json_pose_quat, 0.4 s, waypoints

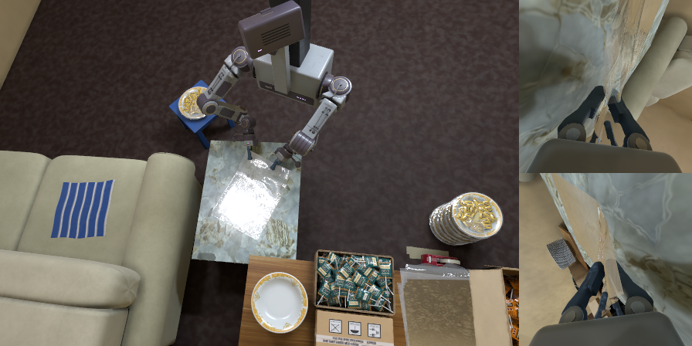R 325 -106 457, 76 35 -54, -50 -20 -84, 1. L 325 29 454, 77 -35 -54, 50 -20 84, 2. Base. Camera 822 399 1987, -27 -26 -93, -44 89 -12
{"right": {"position": [0.325, -0.106, 0.457], "rotation": [0.408, -0.733, 0.482, -0.253], "gripper": 0.001}, "left": {"position": [0.325, 0.029, 0.454], "rotation": [0.409, 0.731, 0.485, 0.253], "gripper": 0.002}, "base": [0.000, 0.000, 0.000]}

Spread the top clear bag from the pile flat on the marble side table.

{"right": {"position": [0.305, -0.107, 0.437], "rotation": [0.406, -0.735, 0.483, -0.249], "gripper": 0.000}, "left": {"position": [0.308, 0.029, 0.434], "rotation": [0.407, 0.732, 0.486, 0.251], "gripper": 0.000}, "base": [0.000, -0.001, 0.000]}
